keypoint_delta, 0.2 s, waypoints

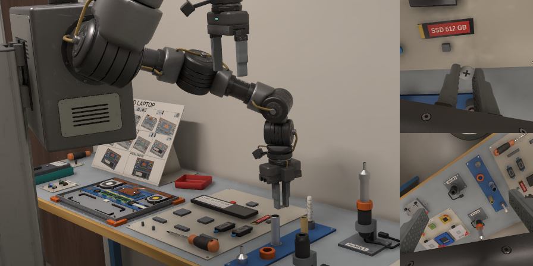R 54 165 1310, 0 100 0, -39 0 92, 110. L 192 597 1625, 0 100 0, 89 0 46, 18. Base. Camera 1457, -1 23 97, 100 6 0

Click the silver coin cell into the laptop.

R500500501 L499500501484500491517500508 B500500500
